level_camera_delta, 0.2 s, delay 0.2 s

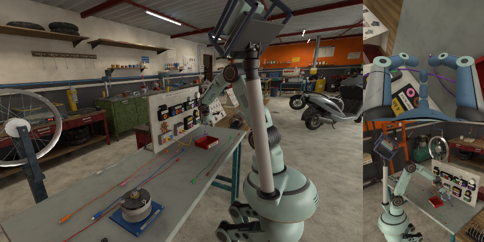R 213 419 1315, 29 76 58, -47 64 -61, 22, tips 0 -19 133, 17 9 133, -17 10 133. Base. Camera 1333, -1 28 96, 100 5 0

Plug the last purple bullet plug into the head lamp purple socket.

R472536509490530496499t500500500i501500500m500500500 B500500500
